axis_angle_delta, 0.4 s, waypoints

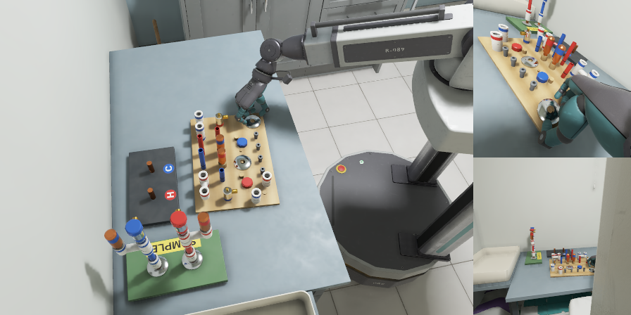R 600 59 841, -16 17 -97, 77 64 -2, 27, tips 16 16 107, 16 80 107, 6 36 87, -9 31 78, -19 32 70. Base. Camera 535 835 1803, 9 -54 -84, -99 -13 -2

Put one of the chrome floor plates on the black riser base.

position: 0.0 0.0 -1.3; rotation: -0.65 -0.64 -0.41 0.1; gripper: 2.4; thumb: 0.1 0.4 -0.2; index: 0.1 -0.3 -0.2; middle: 0.0 0.0 0.1; ring: 0.0 0.0 0.0; little: 0.1 0.0 0.0
